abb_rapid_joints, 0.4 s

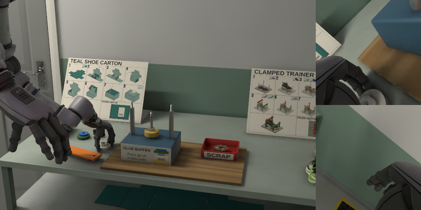R joints 8 35 122 30 -88 18, 487 -386 390, 0 0 -100, 100 0 0, 96, tips 15 -12 123, 26 105 124, 5 106 125, -16 106 122, -40 102 103. L joints -15 9 73 -35 -51 94, 297 433 15, 0 0 -100, -35 -94 0, 53, tips 15 -12 124, 24 -81 125, 5 -80 126, -11 -40 66, -27 -38 59. Torso joints 736. Base. Camera 918 -1102 763, -23 91 -33, 97 25 0
T_ROB_R: MoveAbsJ [7.5,35.3,122.2,30.2,-87.8,18.0], vmax, fine, tool0;
T_ROB_R: g_MoveTo 96.0;
T_ROB_R: Set_thumb [15.0,-12.1,123.1];
T_ROB_R: Set_index [25.9,105.4,124.4];
T_ROB_R: Set_middle [5.0,106.3,125.3];
T_ROB_R: Set_ring [-16.1,106.2,121.7];
T_ROB_R: Set_little [-39.7,102.0,103.2];
T_ROB_L: MoveAbsJ [-15.1,9.0,72.7,-34.8,-51.0,93.6], vmax, fine, tool0;
T_ROB_L: g_MoveTo 53.1;
T_ROB_L: Set_thumb [15.1,-12.5,124.4];
T_ROB_L: Set_index [23.6,-80.9,125.4];
T_ROB_L: Set_middle [5.0,-80.2,125.7];
T_ROB_L: Set_ring [-11.4,-40.5,65.5];
T_ROB_L: Set_little [-27.0,-37.5,59.3];
Set_torso [736.2];
Set_base [0.0,0.0,0.0];

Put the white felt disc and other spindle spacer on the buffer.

T_ROB_L: g_MoveTo 35.1;
T_ROB_L: Set_thumb [14.9,-16.8,124.0];
T_ROB_L: Set_index [23.6,-76.1,125.4];
T_ROB_L: Set_middle [5.0,-75.8,125.0];
T_ROB_L: Set_ring [-11.6,-40.6,64.8];
T_ROB_L: Set_little [-27.5,-38.3,59.1];
